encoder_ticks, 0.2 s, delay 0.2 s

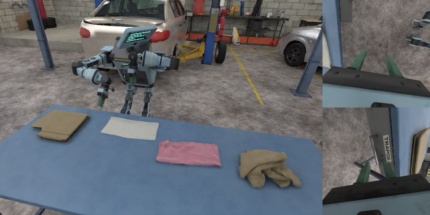R joints 121 31 -98 110 -141 77 -2, 608 -102 803, 69 0 -73, 73 0 69, 36. L joints 141 36 -84 113 99 -97 -13, 478 134 959, 17 0 -99, -99 1 -17, 58. Torso joints 290. Base. Camera 1824 629 1588, -84 -17 -51, -21 98 2
3422,2397,931,3300,449,2926,2030,36,3650,2460,1089,3333,3174,946,1900,58,290,0,0,2048

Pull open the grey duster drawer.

3367,2372,899,3247,320,2887,2069,36,3650,2460,1089,3333,3174,946,1900,58,290,0,0,2048
